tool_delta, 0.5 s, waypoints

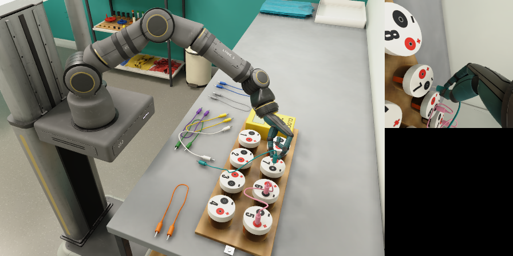R 231 604 617, -25 78 -57, 92 1 -39, 0, tips 14 31 104, 13 50 105, 6 38 53. Base. Camera 730, -1 63 78, 100 1 0

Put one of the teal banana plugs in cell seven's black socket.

R503503503499499499499t500506498i501494498m500500501
